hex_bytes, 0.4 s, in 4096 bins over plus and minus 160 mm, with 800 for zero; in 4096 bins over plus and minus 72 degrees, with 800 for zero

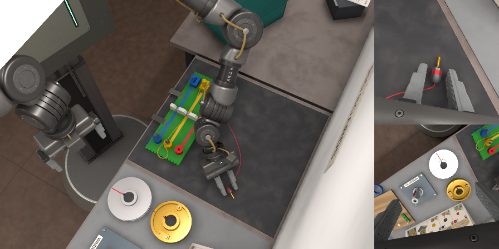R -280 772 322, 0 100 0, 75 0 66, 110. L 78 1148 337, 33 71 -63, -88 0 -47, 29. Base. Camera 1166, -4 90 44, 100 5 0

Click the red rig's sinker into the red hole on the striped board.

8008008008008008000007FA7FE807800800800FF4800800800
